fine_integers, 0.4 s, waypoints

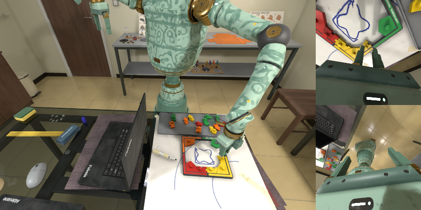R 387 -143 1207, 0 0 -100, 0 -100 0, 110. L 269 592 804, 0 1 -100, -99 16 0, 24. Base. Camera 734 708 1390, -49 -60 -63, -76 65 -3
38663,-14332,120690,31402,7,-6,11000,26901,59172,80425,-20328,23849,28,2362,0,0,0

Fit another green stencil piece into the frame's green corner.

38673,-14309,120744,31413,0,-17,11000,19532,53632,82425,-12998,28544,92,2362,26,-8,-9
